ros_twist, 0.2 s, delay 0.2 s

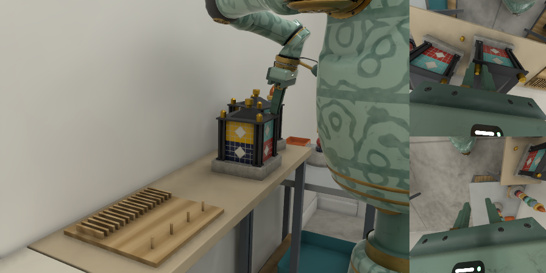R 361 -347 372, 1 0 -100, 78 62 1, 34. L 450 -58 180, 18 10 -98, -48 88 0, 16. Base. Camera -383 701 379, 82 -51 -25, -53 -85 0

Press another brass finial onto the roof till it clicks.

right_twist: {linear: {x: 0.000, y: 0.000, z: 0.000}, angular: {x: 0.00, y: 0.00, z: 0.00}}
right_gripper: {position: 0.034}
left_twist: {linear: {x: -0.003, y: 0.002, z: -0.040}, angular: {x: 0.00, y: 0.00, z: 0.00}}
left_gripper: {position: 0.000}
cmd_vel: {linear: {x: 0.000, y: 0.000}, angular: {z: 0.00}}
